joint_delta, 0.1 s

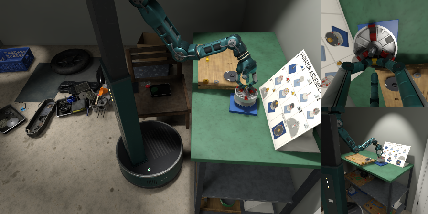R joints 40 27 89 -22 -71 -145, 466 -377 116, 15 -12 -98, -26 95 -16, 26, tips 0 -15 152, 13 7 153, -30 17 152. Torso joints 763. Base. Camera -290 -1075 964, 25 65 -72, 91 -42 -6

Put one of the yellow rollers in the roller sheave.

R504516470516494479486t500507497i490495495m500500501 B500500500
